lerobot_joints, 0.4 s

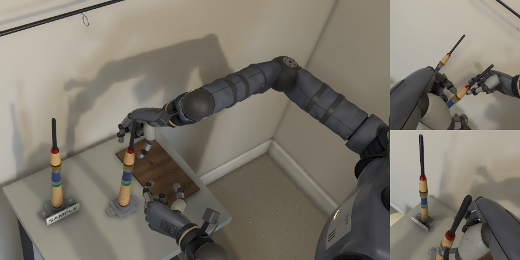R joints 96 17 -84 82 60 -74 92, 656 30 284, 10 38 -92, 96 -27 -1, 33, tips 15 13 124, 15 80 125, 6 44 74, -10 40 65, -21 39 59. L joints 23 34 -12 133 37 -60 95, 530 115 309, 37 -89 -25, -92 -38 0, 27, tips 15 -17 124, 15 -76 125, 6 -44 74, -10 -41 66, -22 -39 60. Torso joints 594. Camera 365 773 1303, 13 -65 -75, -90 -39 18
{"right_j1.pos": 96.3, "right_j2.pos": 16.6, "right_j3.pos": -84.2, "right_j4.pos": 82.0, "right_j5.pos": 60.3, "right_j6.pos": -73.7, "right_j7.pos": 92.3, "right_grip.pos": 35, "right_thumb_x.pos": 15.2, "right_thumb_y.pos": 13.5, "right_thumb_z.pos": 124.4, "right_index_x.pos": 14.7, "right_index_y.pos": 80.1, "right_index_z.pos": 125.1, "right_middle_x.pos": 6.3, "right_middle_y.pos": 43.7, "right_middle_z.pos": 73.7, "right_ring_x.pos": -9.5, "right_ring_y.pos": 39.9, "right_ring_z.pos": 65.5, "right_little_x.pos": -21.3, "right_little_y.pos": 38.9, "right_little_z.pos": 59.3, "left_j1.pos": 23.3, "left_j2.pos": 33.6, "left_j3.pos": -12.3, "left_j4.pos": 133.0, "left_j5.pos": 37.4, "left_j6.pos": -60.3, "left_j7.pos": 95.0, "left_grip.pos": 29, "left_thumb_x.pos": 15.0, "left_thumb_y.pos": -17.5, "left_thumb_z.pos": 124.1, "left_index_x.pos": 15.1, "left_index_y.pos": -76.0, "left_index_z.pos": 125.1, "left_middle_x.pos": 6.4, "left_middle_y.pos": -43.9, "left_middle_z.pos": 74.0, "left_ring_x.pos": -10.2, "left_ring_y.pos": -40.6, "left_ring_z.pos": 65.6, "left_little_x.pos": -21.7, "left_little_y.pos": -38.7, "left_little_z.pos": 60.0, "t1.pos": 593.8}

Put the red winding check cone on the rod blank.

{"right_j1.pos": 95.9, "right_j2.pos": 22.5, "right_j3.pos": -83.3, "right_j4.pos": 88.3, "right_j5.pos": 60.4, "right_j6.pos": -74.6, "right_j7.pos": 92.4, "right_grip.pos": 35, "right_thumb_x.pos": 15.3, "right_thumb_y.pos": 13.5, "right_thumb_z.pos": 124.4, "right_index_x.pos": 14.7, "right_index_y.pos": 80.2, "right_index_z.pos": 125.0, "right_middle_x.pos": 6.3, "right_middle_y.pos": 43.7, "right_middle_z.pos": 74.0, "right_ring_x.pos": -9.6, "right_ring_y.pos": 39.9, "right_ring_z.pos": 65.4, "right_little_x.pos": -21.0, "right_little_y.pos": 38.6, "right_little_z.pos": 59.8, "left_j1.pos": 23.3, "left_j2.pos": 33.6, "left_j3.pos": -12.3, "left_j4.pos": 133.0, "left_j5.pos": 37.4, "left_j6.pos": -60.3, "left_j7.pos": 95.0, "left_grip.pos": 28, "left_thumb_x.pos": 15.2, "left_thumb_y.pos": -16.9, "left_thumb_z.pos": 124.1, "left_index_x.pos": 14.5, "left_index_y.pos": -75.9, "left_index_z.pos": 124.9, "left_middle_x.pos": 6.4, "left_middle_y.pos": -43.9, "left_middle_z.pos": 74.2, "left_ring_x.pos": -10.2, "left_ring_y.pos": -40.7, "left_ring_z.pos": 65.7, "left_little_x.pos": -21.4, "left_little_y.pos": -38.7, "left_little_z.pos": 60.0, "t1.pos": 593.8}
